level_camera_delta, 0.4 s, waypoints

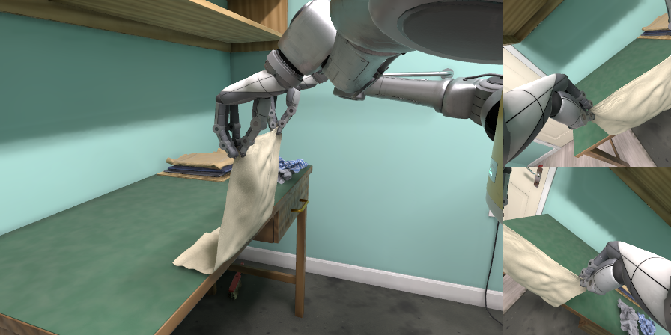R 59 106 793, -16 99 6, -93 -17 33, 0, tips 18 48 133, 27 54 136, 6 51 135, -11 51 131. L -25 113 586, -16 98 7, 90 17 -40, 0, tips 18 -45 133, 26 -56 136, 8 -53 136, -11 -51 131. Base. Camera 1171, 0 25 97, 100 1 0

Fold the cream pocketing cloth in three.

R482512508502500505501t505539476i491473485m500487492r500500500 L482513508502500505500t506460476i493527486m498515491r500499500 B500500500
